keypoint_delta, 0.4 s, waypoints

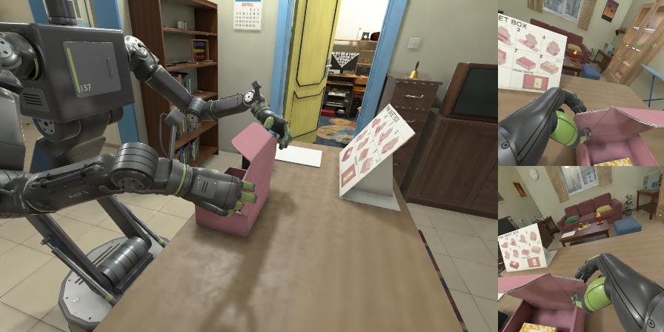R -6 290 457, 38 57 73, 89 -1 -46, 26, tips 15 26 124, 24 67 125, 6 67 125, -10 40 66, -21 39 59. L 99 293 752, -16 57 -81, -98 1 20, 31, tips 15 -24 124, 23 -70 125, 6 -70 125, -10 -40 66, -22 -39 60. Base. Camera 1240, 2 45 89, 100 -5 0

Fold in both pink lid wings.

R500500500509500495491500505t500506500i500494500m500494500l500500500 L500500500513500497487500502t500493500i500507500m500508500r500500500l500500500 B500500500
